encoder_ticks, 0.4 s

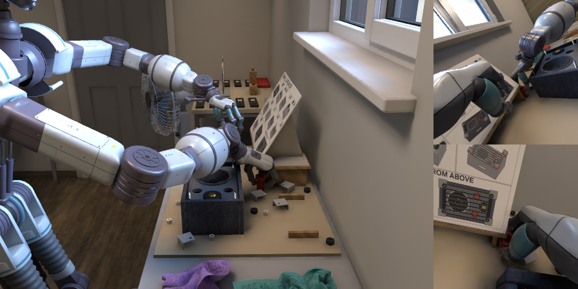R joints 74 12 -84 78 28 -62 93, 786 187 899, 6 33 -94, 98 -17 1, 23, tips 21 34 153, 34 76 155, 9 78 154. L joints 83 75 -91 98 -30 24 103, 686 353 1037, 31 -36 -88, -58 67 -47, 23, tips 22 -37 153, 33 -80 155, 9 -80 155. Torso joints 551. Base. Camera 657 -1186 1588, -2 93 -37, 100 1 -3
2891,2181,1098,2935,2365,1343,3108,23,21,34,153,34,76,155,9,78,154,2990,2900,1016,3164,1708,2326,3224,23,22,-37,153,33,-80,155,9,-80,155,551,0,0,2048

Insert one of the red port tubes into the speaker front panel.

2898,2202,1108,2948,2381,1343,3090,7,22,43,152,33,72,154,9,76,154,2991,2900,1015,3165,1706,2325,3226,23,22,-37,153,33,-80,155,9,-80,155,551,0,0,2048
